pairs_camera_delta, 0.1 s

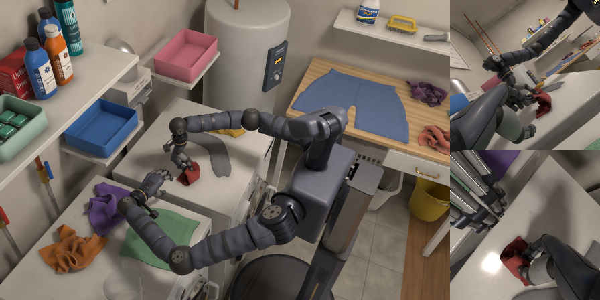R -154 83 1762, 58 74 35, -71 23 67, 5, tips 15 38 124, 21 58 125, 4 58 125, -12 53 122, -27 56 109. L -237 144 1671, 31 14 94, -44 90 1, 41, tips 15 -19 124, 21 -75 126, 4 -75 126, -13 -75 122, -28 -78 110. Base. Camera 2224, 6 -70 -71

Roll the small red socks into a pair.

R: position x=-10 y=+4 z=+5 rotation rx=-1.2 ry=+2.0 rz=-2.1 grip=-5 thumb thumb_x=+0 thumb_y=+4 thumb_z=-1 index index_x=+0 index_y=-2 index_z=-1 middle middle_x=+0 middle_y=-1 middle_z=+0 ring ring_x=+0 ring_y=+0 ring_z=+0 little little_x=+0 little_y=+0 little_z=+0 | L: position x=+0 y=+0 z=+0 grip=+1 thumb thumb_x=+0 thumb_y=+1 thumb_z=+0 index index_x=+0 index_y=+0 index_z=+0 middle middle_x=+0 middle_y=+0 middle_z=+0 little little_x=+0 little_y=+1 little_z=+0 | base forward=+0 left=+0 turn_left=+0.0
